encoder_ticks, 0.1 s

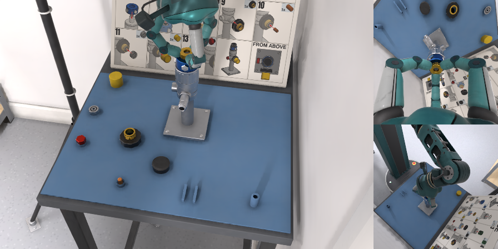R joints 19 59 30 -33 -113 -56, 557 -227 175, 0 -1 -100, 86 51 0, 19, tips 0 -18 135, 17 10 135, -15 9 135. Torso joints 804. Base. Camera 14 -358 613, 65 16 -74, 23 -97 -1
2268,2715,2385,1676,764,1407,19,0,-18,135,17,10,135,-15,9,135,804,0,0,2048

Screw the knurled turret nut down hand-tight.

2269,2724,2369,1681,772,1409,5,0,-12,132,7,5,130,-6,4,130,804,0,0,2048
